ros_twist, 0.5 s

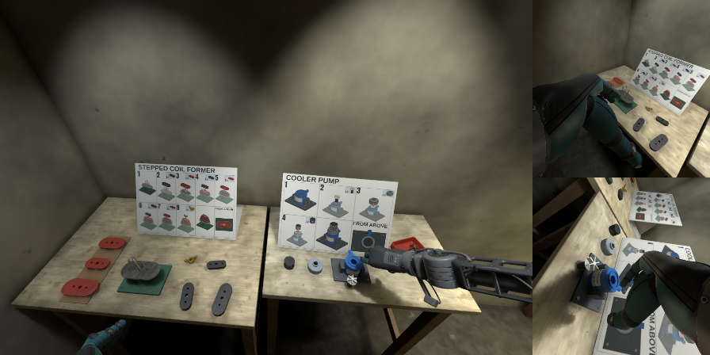R 346 -599 104, 30 -44 -85, 84 54 2, 35, tips 15 12 124, 15 81 125, 7 44 75, -10 40 66. L 460 38 330, 26 -57 -78, -93 -36 -4, 96, tips 15 12 123, 21 -106 124, 4 -106 125, -13 -107 122. Base. Camera 228 -53 798, 62 -48 -62, -61 -79 0

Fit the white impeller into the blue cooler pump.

right_twist: {linear: {x: 0.033, y: 0.142, z: -0.037}, angular: {x: 0.00, y: 0.03, z: -0.04}}
right_gripper: {position: 0.036}
right_thumb: {thumb_x: 0.000, thumb_y: 0.000, thumb_z: 0.000}
right_index: {index_x: 0.000, index_y: 0.000, index_z: 0.000}
right_middle: {middle_x: 0.000, middle_y: 0.000, middle_z: 0.000}
right_ring: {ring_x: 0.000, ring_y: 0.000, ring_z: 0.000}
left_twist: {linear: {x: 0.000, y: 0.000, z: 0.000}, angular: {x: 0.00, y: 0.00, z: 0.00}}
left_gripper: {position: 0.096}
left_thumb: {thumb_x: 0.000, thumb_y: 0.000, thumb_z: 0.000}
left_index: {index_x: 0.000, index_y: 0.000, index_z: 0.000}
left_middle: {middle_x: 0.000, middle_y: 0.000, middle_z: 0.000}
left_ring: {ring_x: 0.000, ring_y: 0.000, ring_z: 0.000}
cmd_vel: {linear: {x: 0.000, y: 0.000}, angular: {z: 0.000}}
